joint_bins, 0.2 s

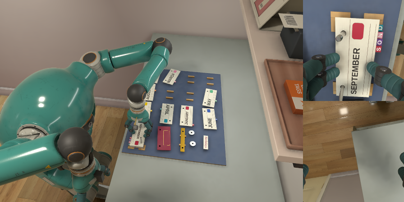R joints 46 134 9 106 137 -99 -59, 371 -345 1073, 0 0 -100, 0 100 0, 126, tips 0 -75 146, 12 74 147, -12 74 147. L joints 125 55 -77 128 -79 86 -73, 368 57 856, 1 0 -100, -99 -12 -1, 38, tips 0 28 146, 12 -28 147, -12 -28 147. Torso joints 337. Base. Camera 615 -610 1754, -19 68 -70, 96 27 0

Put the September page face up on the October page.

128 128 128 128 128 128 128 255 128 128 128 128 128 128 128 128 128 131 129 131 127 132 130 127 72 128 141 131 128 117 130 128 118 130 128 128 128 128
